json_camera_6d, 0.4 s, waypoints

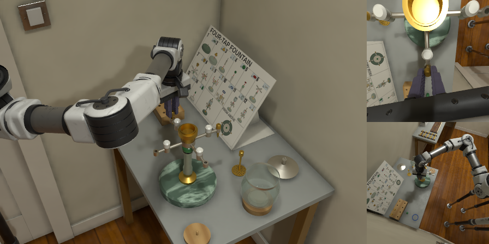R -35 -32 1252, 1 74 67, -78 43 -46, 14. Base. Camera 1063, 0 -74 -67
{"arm": {"position": [-0.035, -0.032, 1.252], "rotation": [0.628, 0.519, -0.580, -0.779, 0.428, -0.459], "gripper": 0.014}, "base": [0.000, 0.000, 0.000]}

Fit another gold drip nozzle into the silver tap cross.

{"arm": {"position": [-0.035, -0.021, 1.262], "rotation": [0.628, 0.519, -0.580, -0.778, 0.429, -0.458], "gripper": 0.000}, "base": [0.000, 0.000, 0.000]}
